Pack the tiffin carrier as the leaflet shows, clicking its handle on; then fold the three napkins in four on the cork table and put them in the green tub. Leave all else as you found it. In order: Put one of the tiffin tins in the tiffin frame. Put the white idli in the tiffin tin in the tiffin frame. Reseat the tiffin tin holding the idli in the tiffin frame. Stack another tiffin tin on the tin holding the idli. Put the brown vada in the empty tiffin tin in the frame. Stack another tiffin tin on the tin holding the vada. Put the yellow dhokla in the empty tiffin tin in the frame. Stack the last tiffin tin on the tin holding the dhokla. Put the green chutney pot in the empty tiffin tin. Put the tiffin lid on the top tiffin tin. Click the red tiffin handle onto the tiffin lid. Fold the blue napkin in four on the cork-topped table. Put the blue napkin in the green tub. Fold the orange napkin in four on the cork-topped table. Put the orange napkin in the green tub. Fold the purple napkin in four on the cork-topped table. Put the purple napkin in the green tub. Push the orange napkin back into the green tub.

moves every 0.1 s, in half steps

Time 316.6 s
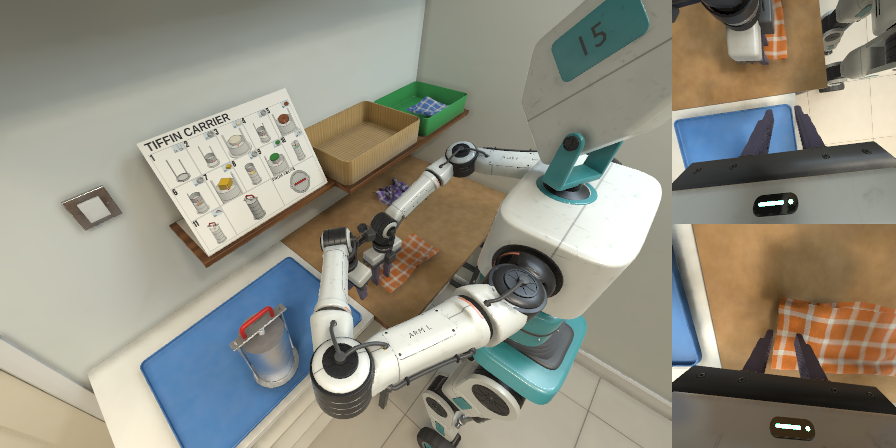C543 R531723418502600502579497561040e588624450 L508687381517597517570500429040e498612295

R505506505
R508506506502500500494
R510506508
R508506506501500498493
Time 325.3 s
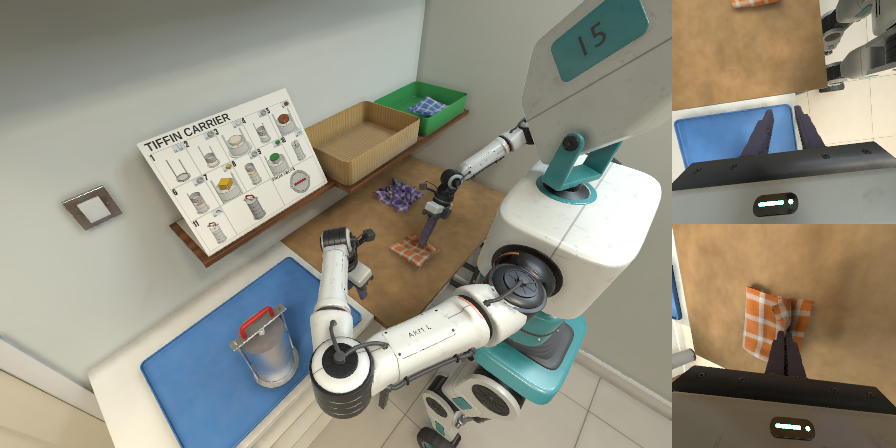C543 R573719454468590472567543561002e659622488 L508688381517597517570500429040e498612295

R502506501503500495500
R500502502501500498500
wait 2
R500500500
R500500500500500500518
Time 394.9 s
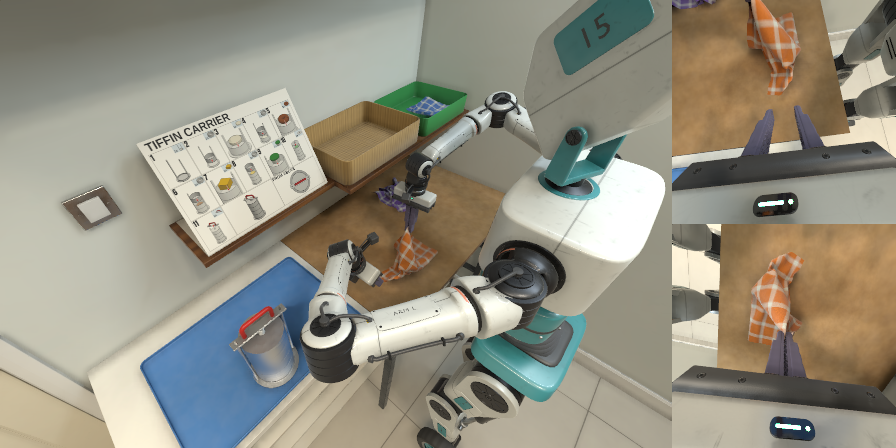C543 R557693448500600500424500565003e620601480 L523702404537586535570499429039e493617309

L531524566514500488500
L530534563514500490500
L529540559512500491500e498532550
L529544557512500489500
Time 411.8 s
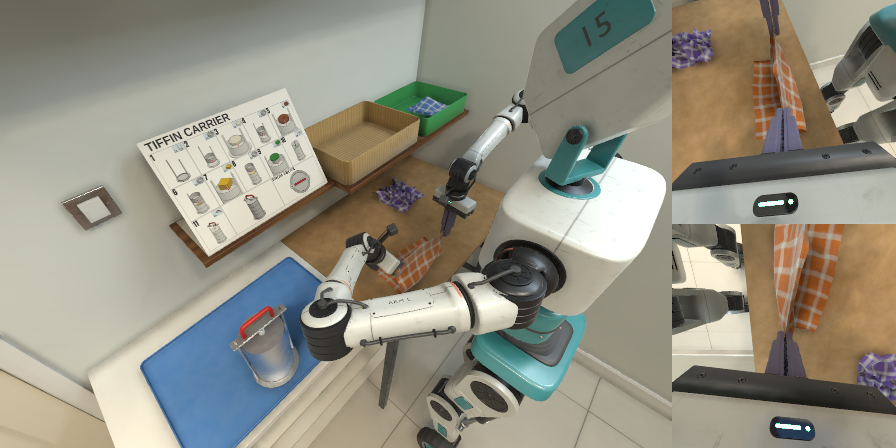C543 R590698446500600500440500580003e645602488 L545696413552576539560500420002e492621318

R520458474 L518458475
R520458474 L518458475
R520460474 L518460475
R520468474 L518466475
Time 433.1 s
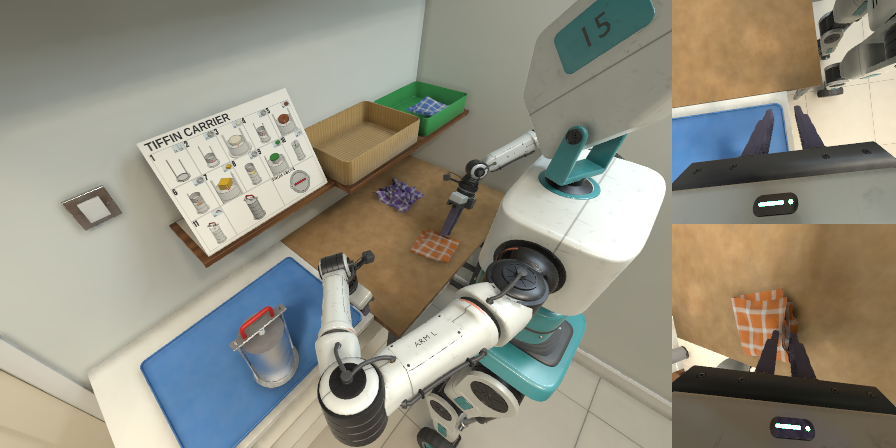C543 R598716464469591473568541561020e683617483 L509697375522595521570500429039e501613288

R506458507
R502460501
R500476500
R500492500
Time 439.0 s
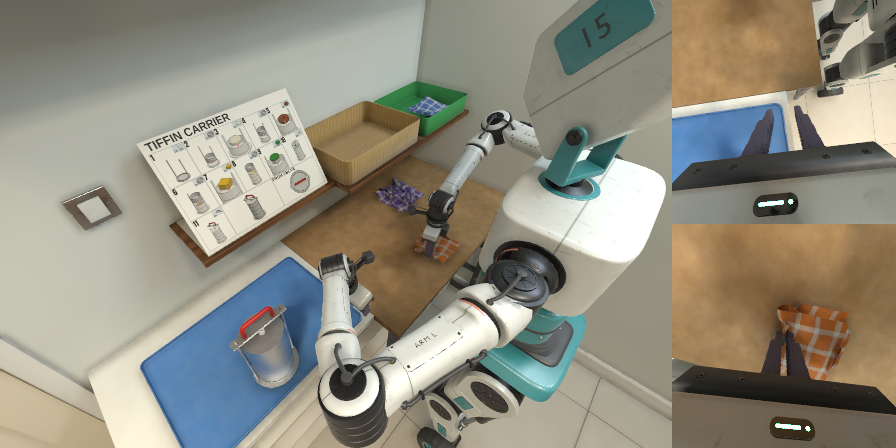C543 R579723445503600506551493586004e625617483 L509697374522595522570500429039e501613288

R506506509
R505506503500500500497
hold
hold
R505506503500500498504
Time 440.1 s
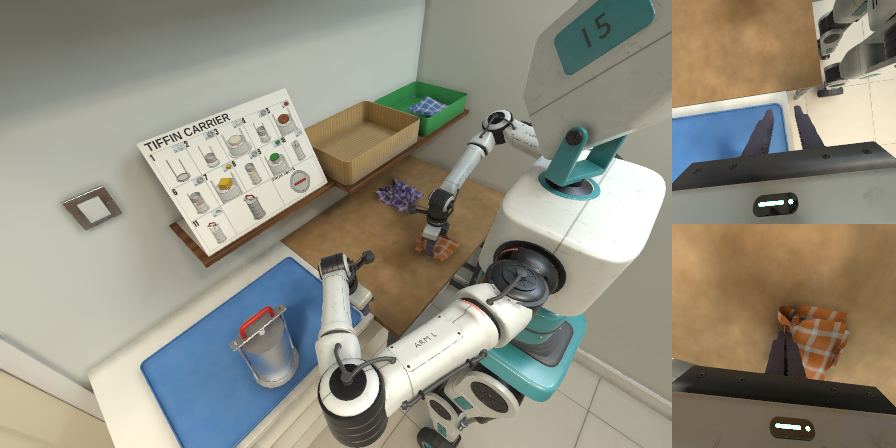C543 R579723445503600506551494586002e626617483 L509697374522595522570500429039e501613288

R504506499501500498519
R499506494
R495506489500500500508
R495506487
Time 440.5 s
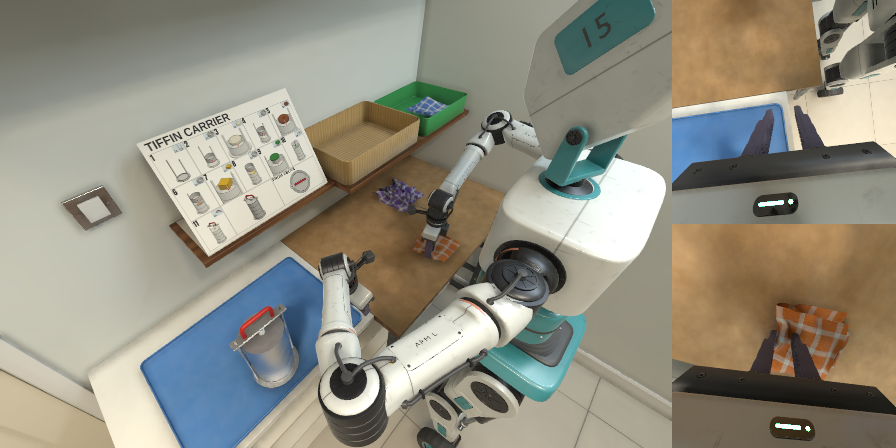C543 R579723445504600507551492586028e625617483 L510697375522595521570500429039e501613288

R495508489498500500508
R495508489
R497508488
R497508488
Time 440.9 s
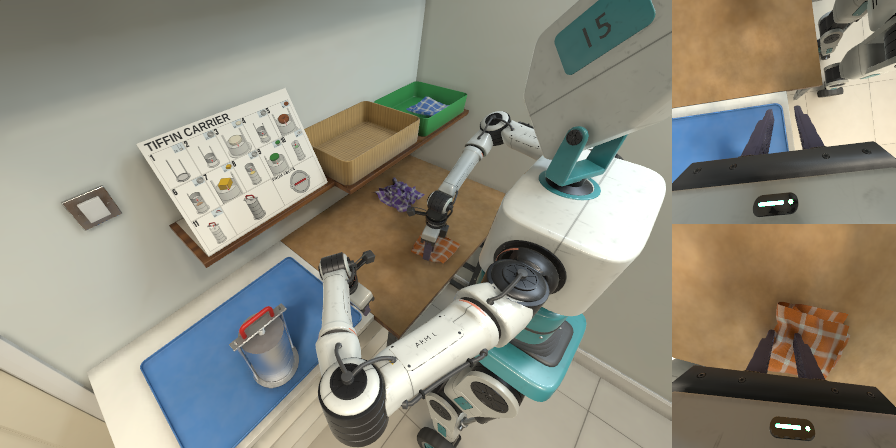C543 R578723444503600506551493586035e624617482 L510697375522595521570500429039e501613288

R498506490500500500503
R498492492
R499478496500500500508
R501466504
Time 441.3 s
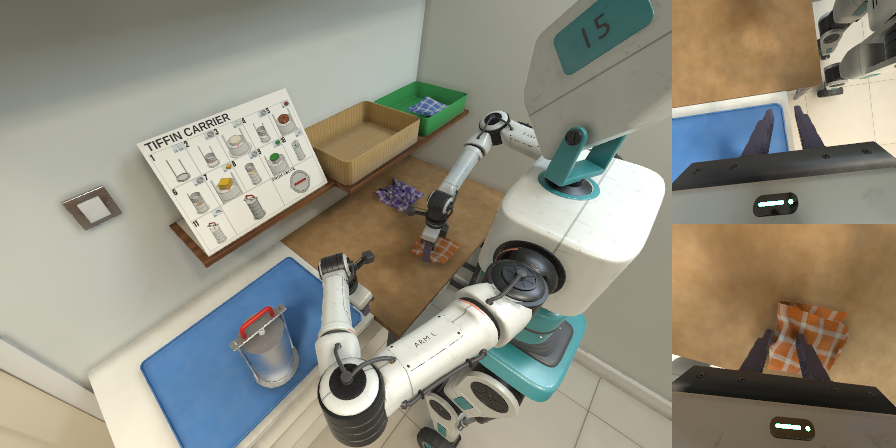C543 R577720442503600506551493586046e623616482 L509697374522595521570500429039e501613288

R506464507500500500510
R506472509
R504484507
R501492506
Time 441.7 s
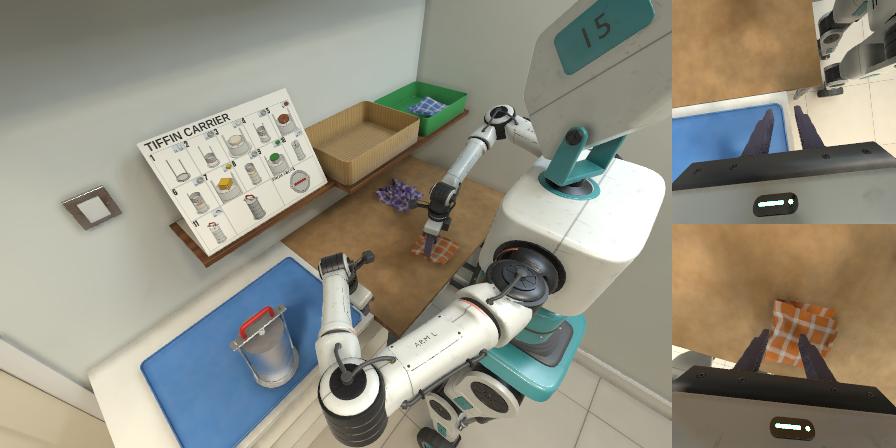C543 R578714444503600506551493586056e626613484 L509697375522595521570500429039e501613288

hold
hold
hold
R500506498498504500500
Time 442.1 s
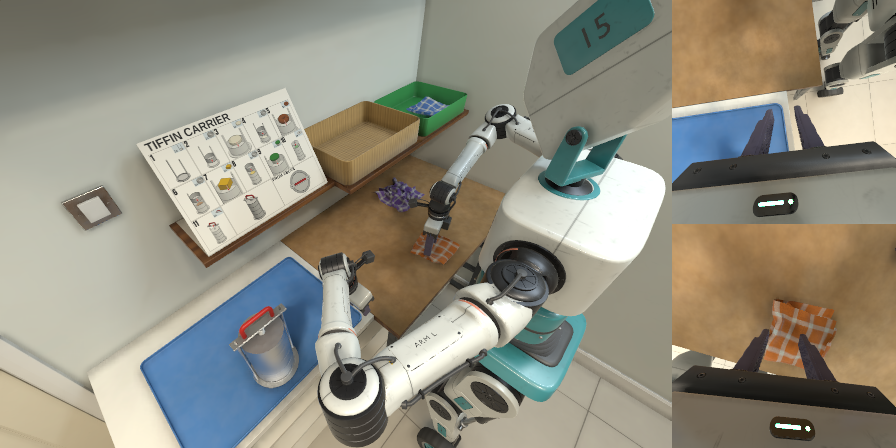C543 R578714444503600506551493586056e627612484 L509697375522595521570500429039e501613288

R501512496498506500503
R500518494498510500500e493506498
R498524492498512500500 Le498496500
R499528494
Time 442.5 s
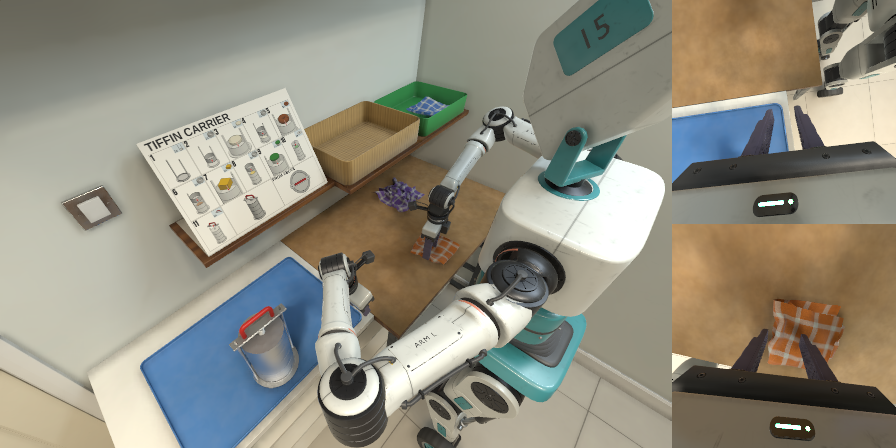C543 R578718443503600504557494582059e626614483 L509697375522595522570500429039e501613288

R499532496
R500526498
R500516500500500502500
R500508500
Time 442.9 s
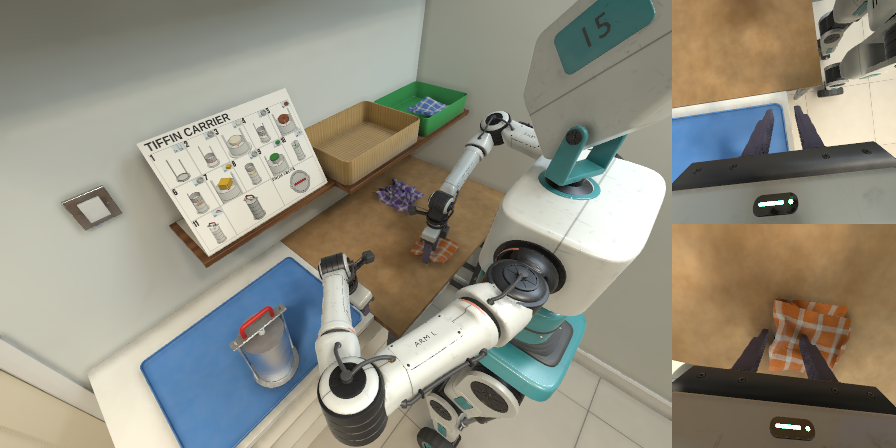C543 R578723442503600504558495582058e625617483 L509697374522595522570500429039e501613288

hold
hold
R500506500500500498494
R502506501
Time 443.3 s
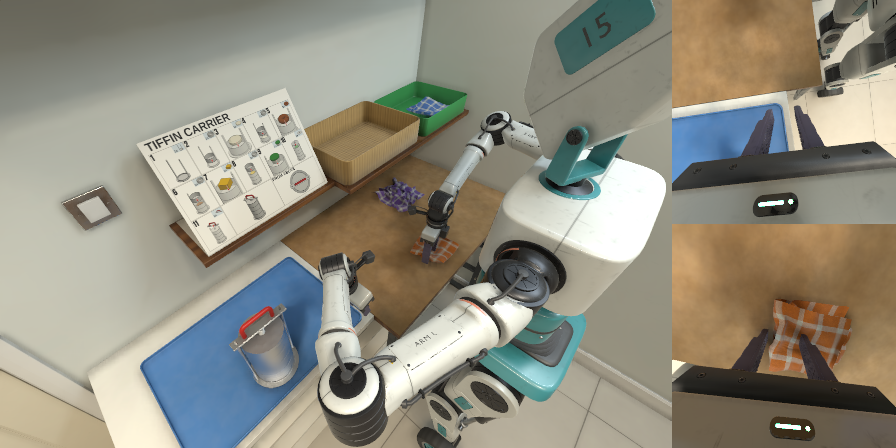C543 R578723442503600503558496582058e625618483 L509697374522595522570500429039e501613288

hold
hold
R503506503502502500494
R503506505
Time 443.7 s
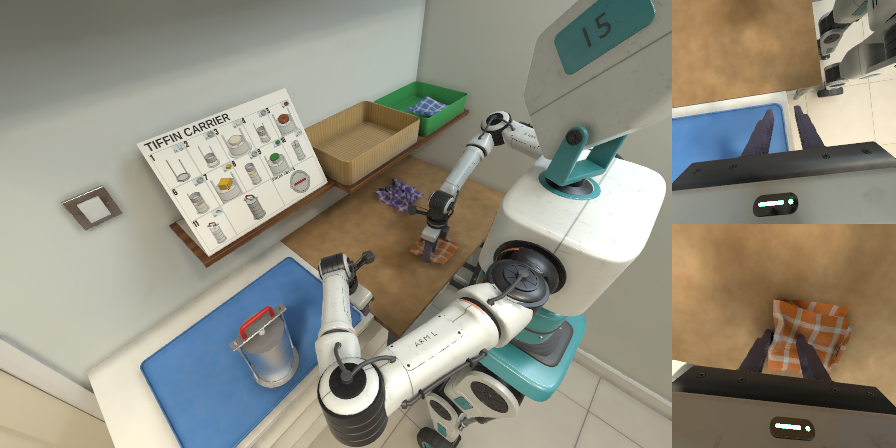C543 R578723442502600503558496581047e625618483 L509697374522595522570500429039e501613288

R506506509502500500495
R507506511
R506506509501500498495
R509506510
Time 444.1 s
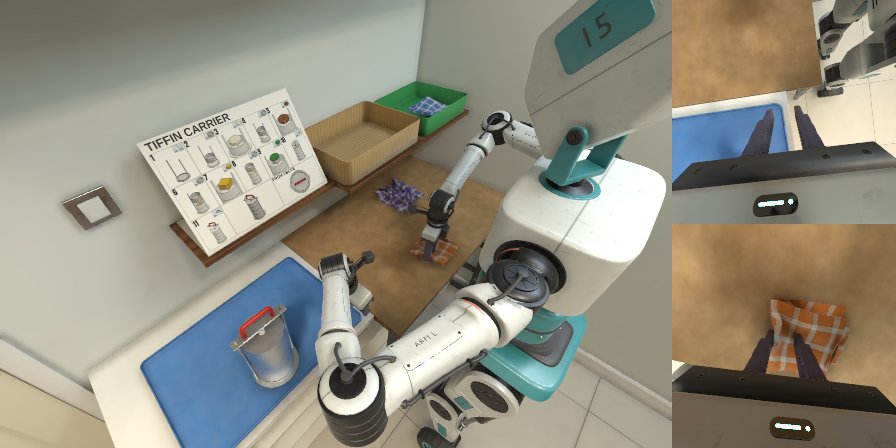C543 R578723443503600504558496582038e626618483 L509697374522595522570500429039e501613288

R509506510502500500495
R509506510
R506504509502500500495
R506506509
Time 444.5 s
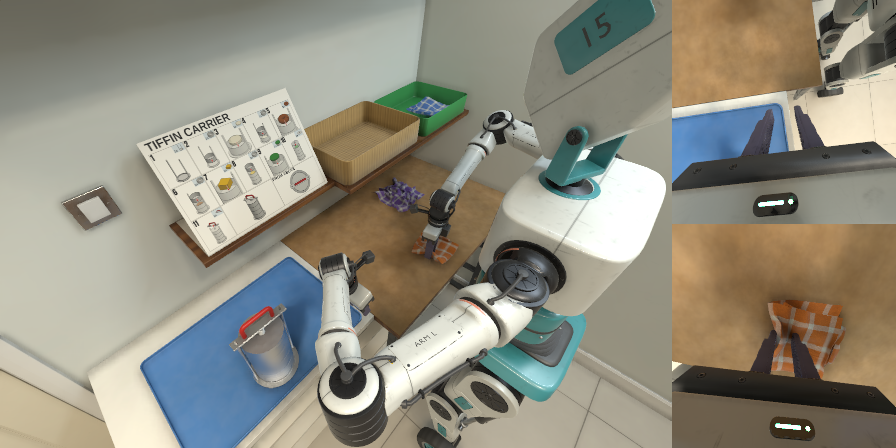C543 R579723445502600504558495582027e627617484 L509697374522595522570500429039e501613288

R506506507500500498495
R508506508
R506506507500500500495
R506506509
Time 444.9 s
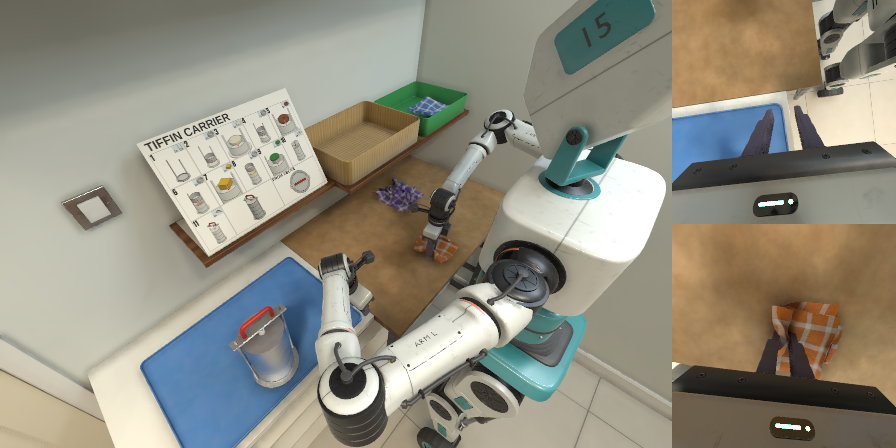C543 R580723446503600504558495582017e628617484 L509697374522595522570500429039e501613288

R506506507500500500495
R508506508
R508506508500500500496
R509506510
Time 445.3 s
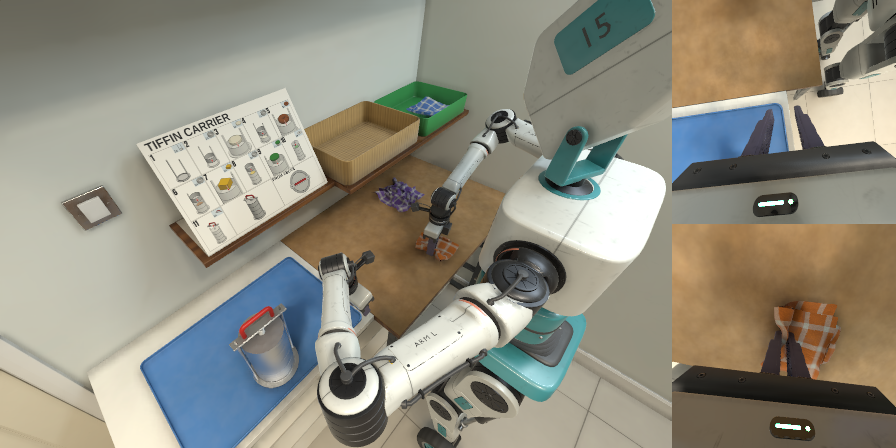C543 R581723447502600504558495582010e629617485 L509697374522595522570500429039e501613288

R509506510500500498497
hold
R506508507502500500497
R505506505
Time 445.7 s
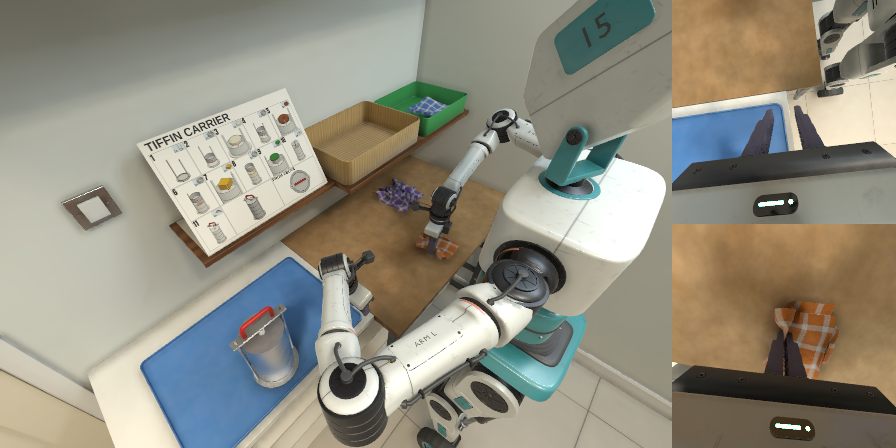C543 R581723447502600504558495582003e630617485 L509697374522595522570500429039e501613288

hold
hold
R506496507
R509484510
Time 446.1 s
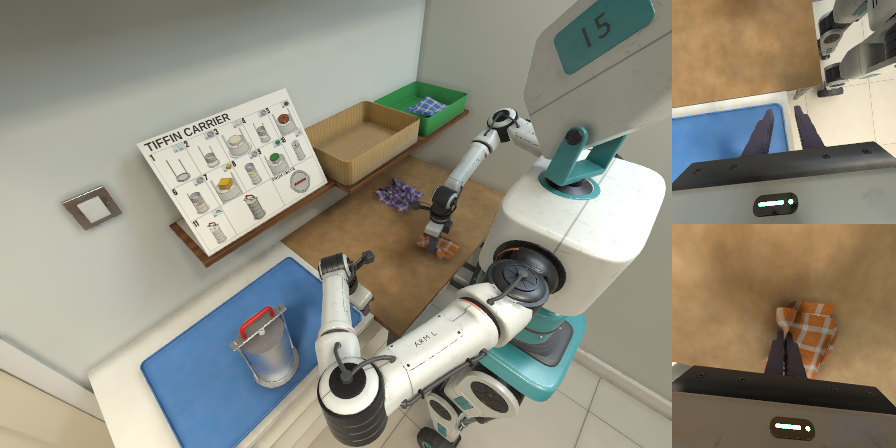C543 R582722448503600505558495582003e631616485 L509697375522595521570500429039e501613288

R507466511498500500500
R505452513
R506446515498498500500
R506444517498496500500
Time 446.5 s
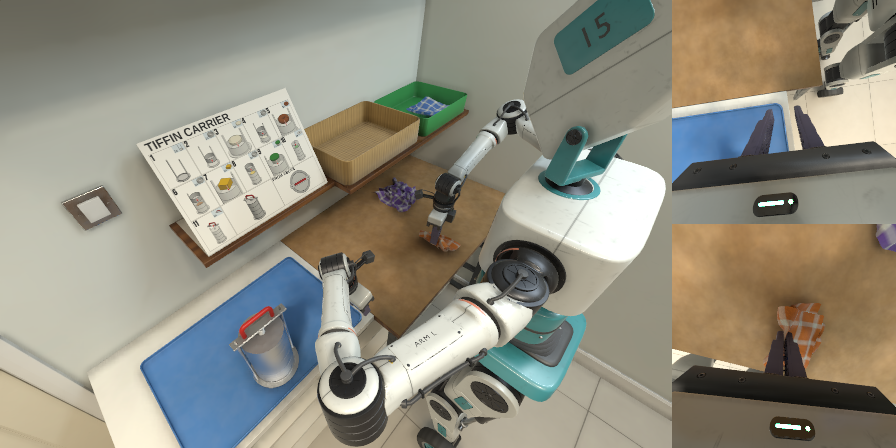C543 R584711451502600503557496582003e637611487 L509697375522595521570500429039e501613288

R506444517498492500500
R506444517496488501500
R507444519496486501500e531464500
R505446521498486500500
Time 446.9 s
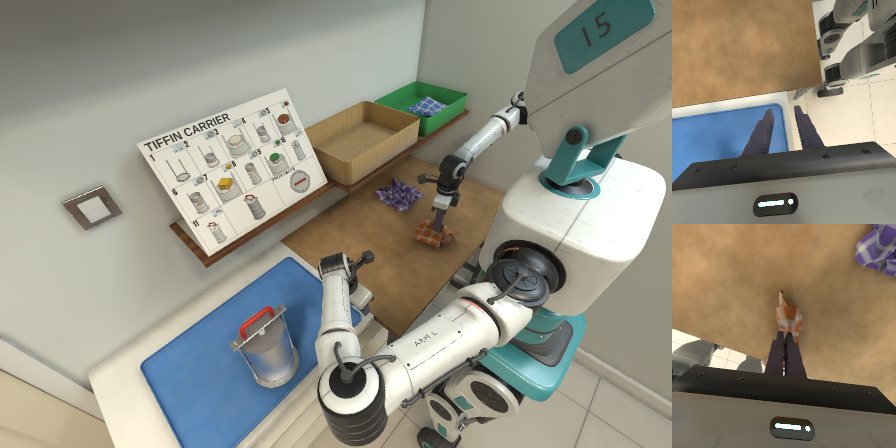C543 R585699456500600501549499587003e645603488 L509697375522595522570500429039e501613288

R505446519498486500500
R507448519498484500500
R507450521498482500500
R507450521500480500500
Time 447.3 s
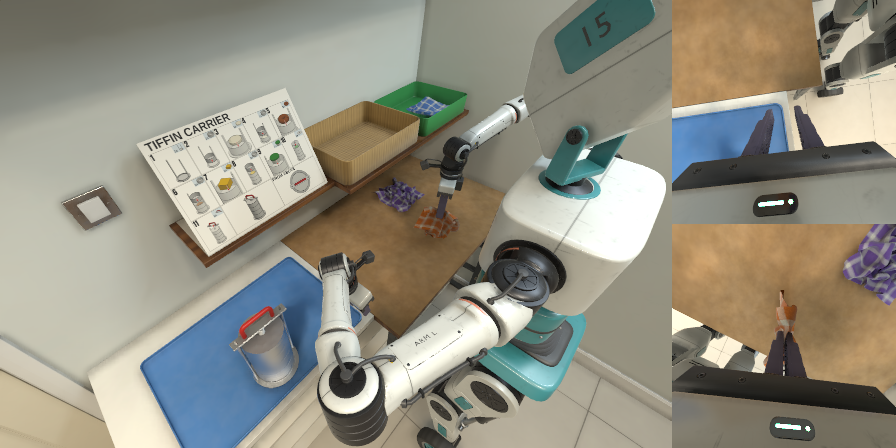C543 R586687460499600500537501593003e653598488 L509697375522595521570500429039e501613288

R507450521500480498500
R507454521500480498500
R507458521500482500500
R507462519500484500500
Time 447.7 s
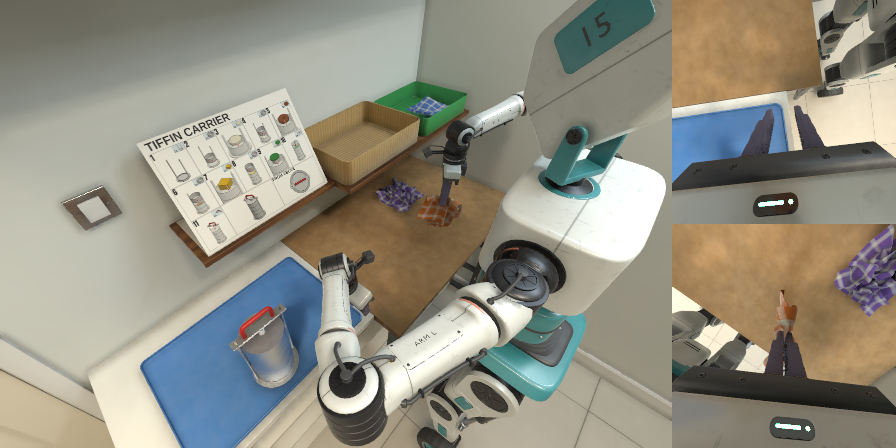C543 R588677465499600500523500597003e658595487 L509697375522595521570500429039e501613288

R503472514502488500500
R502482508502492500500
R501492504
hold
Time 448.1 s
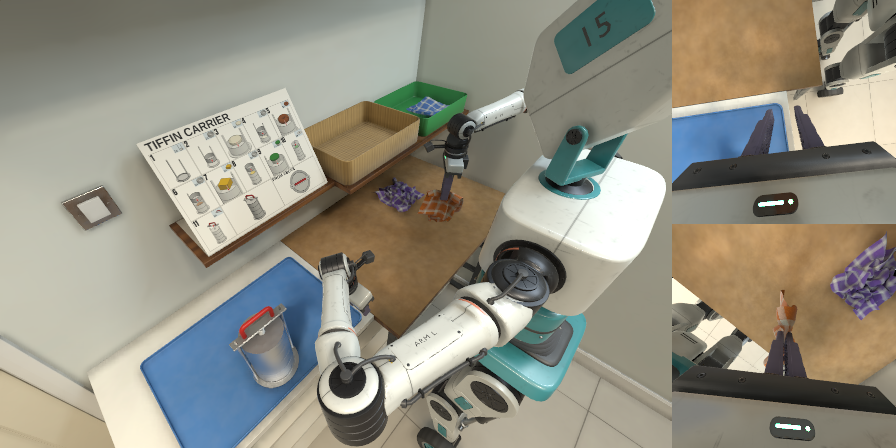C543 R589673466500600500518500598003e660594486 L509697375522595521570500429039e501613288

hold
hold
hold
hold
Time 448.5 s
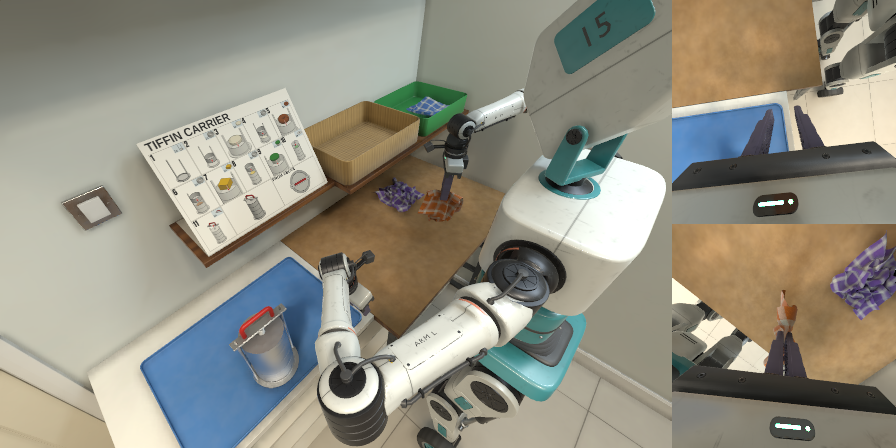C543 R588673466500600500518500598003e660594486 L509697375522595521570500429039e501613288

hold
hold
hold
R500498500500498500500
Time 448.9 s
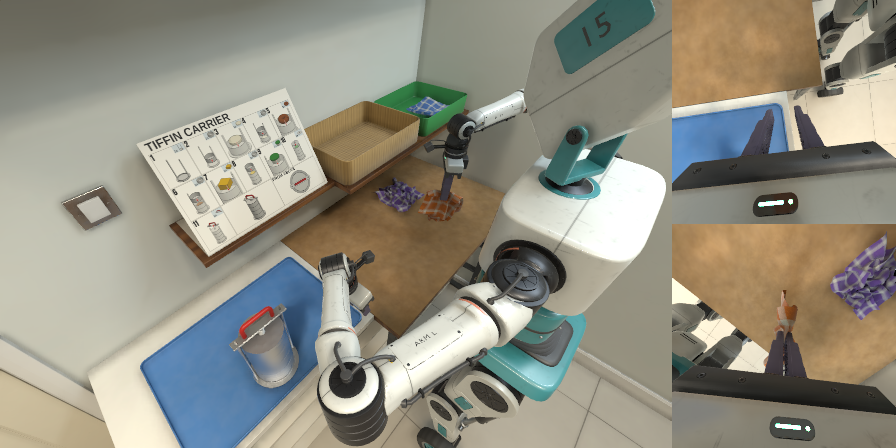C543 R588673466500600500518500598003e660594486 L509697375522595521570500429039e501613288

R501486506502496501500
R503472514505492503500
R507454521507486504500e525480492
R509438529510482506500
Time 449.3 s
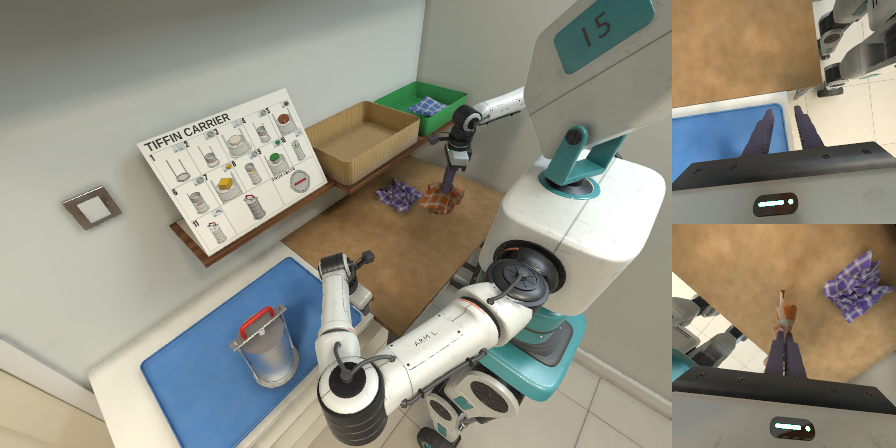C543 R590665470496600505510496599003e663591486 L509697375522595521570500429039e501613288

R510430531512478505500
R510426533514478507500
R511424534514478507500
R511424534514476507500
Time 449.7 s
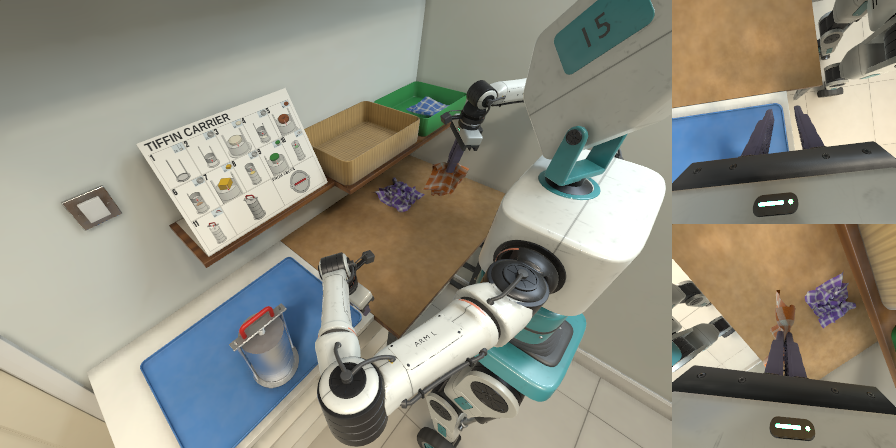C543 R592649477489598514493485599003e672588483 L509697375522595522570500429039e501613288

R509426535514478507500
R509426535514478507500e528486487
R508424533514478507500
R509426535514478507500
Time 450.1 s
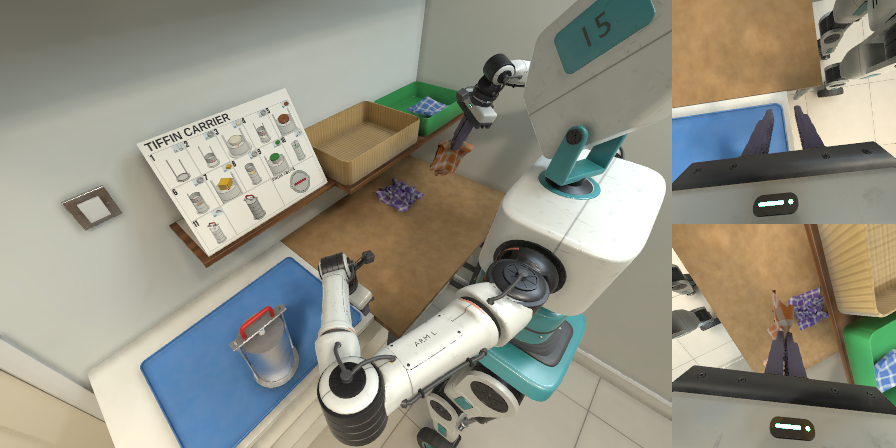C543 R594632485480596521478474594003e679586480 L509697375522595522570500429039e501613288

R508430539514478507500
R509432543516480506500
R508436549520482505500
R507438554522482505500
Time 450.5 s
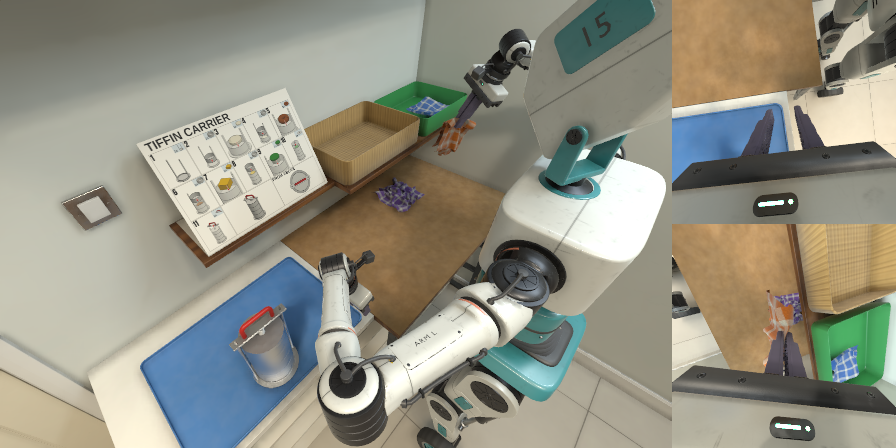C543 R596617495472591530465461585003e683586479 L509697374522595521570500429039e501613288

R508440556522482505500
R508440556522482507500
R508442556522482507500e518496489
R506440556522484507500e516498492
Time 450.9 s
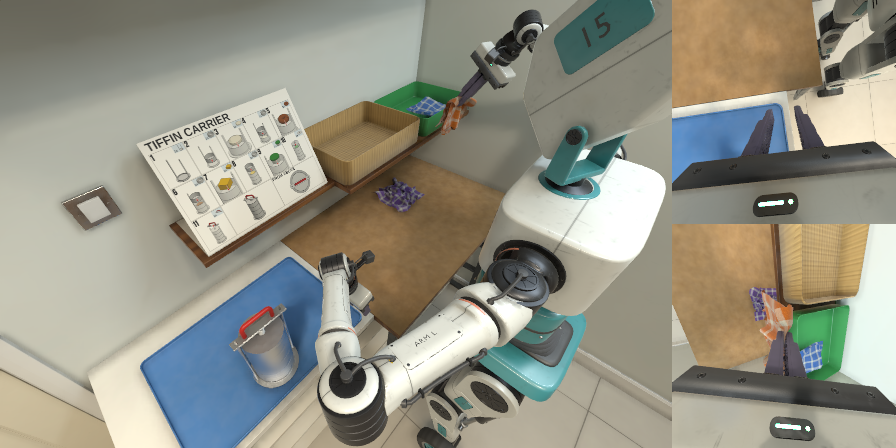C543 R598603507463584540456446572003e686586477 L509697375522595521570500429039e501613288

R506440556524484506500e511504495
R506444556524482506500e509502496
R500448558522482507500e508504498
R492458560520484505500
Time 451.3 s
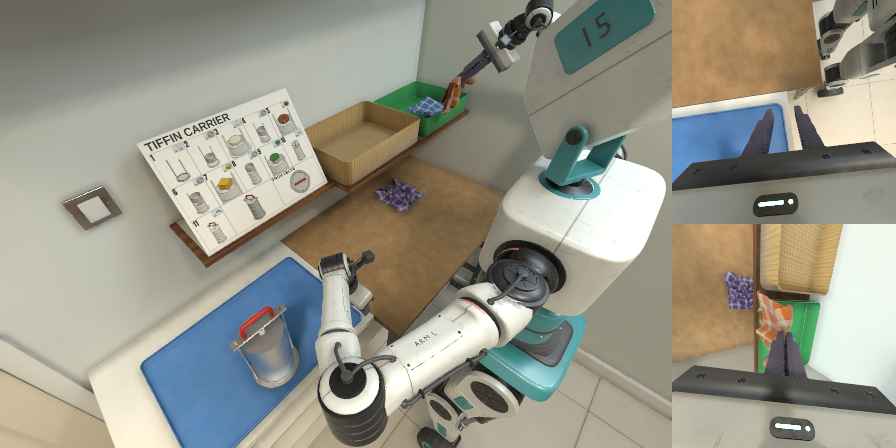C543 R598591520453574548450433556003e688587476 L509697375522595522570500429039e501613288

R481472563518490506500
R470482563515496509500
R461494565511500512500
R453502567511502512500
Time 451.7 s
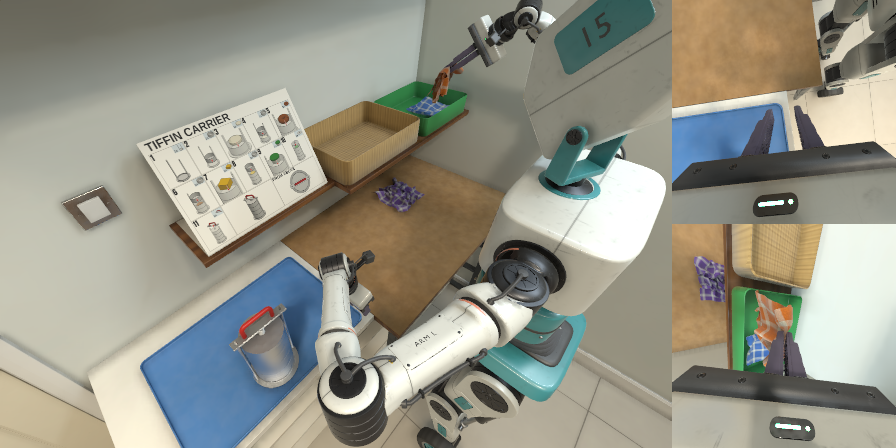C543 R591588535447566553453425547003e685587478 L509697374522595521570500429039e501613288

R451508566511500510500
R450512564511500510500
R450518562509500510500e475500508
R449522560508500508500e469500510
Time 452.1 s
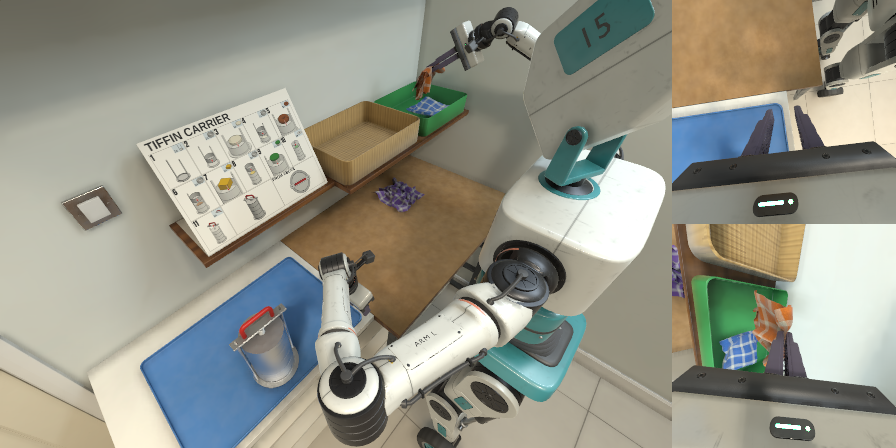C543 R580591549443559557458419542003e679587481 L509697375522595521570500429039e501613288

R450528556508500506500
R449536552506500507500 L500500500
R447538550506500507500
R449538550506500507500
